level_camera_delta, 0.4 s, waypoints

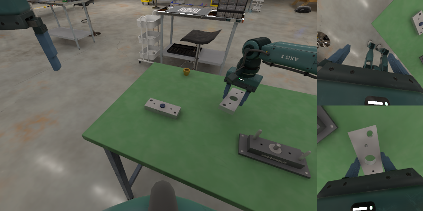R 306 392 465, 0 100 1, -77 -1 64, 58. L -277 147 279, 0 100 -1, 98 0 18, 110. Base. Head 1 43. Camera 1345, 0 68 74, 100 0 0

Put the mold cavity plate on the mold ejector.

R523453436499572501488 L500500500 B500500500
